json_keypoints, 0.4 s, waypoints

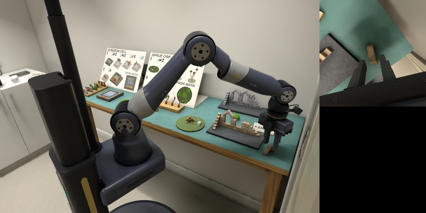R 486 -363 51, -1 0 -100, -19 -98 0, 30. Base. Camera -256 -647 598, 53 72 -46, 78 -62 -7
{"arm": {"points": [486.8, -362.9, 171.5, 491.0, -337.9, 51.5, 481.3, -387.3, 51.4]}, "base": [0.0, 0.0, 0.000]}

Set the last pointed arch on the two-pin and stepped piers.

{"arm": {"points": [486.5, -363.0, 152.6, 491.2, -337.9, 32.6, 481.4, -387.3, 32.5]}}
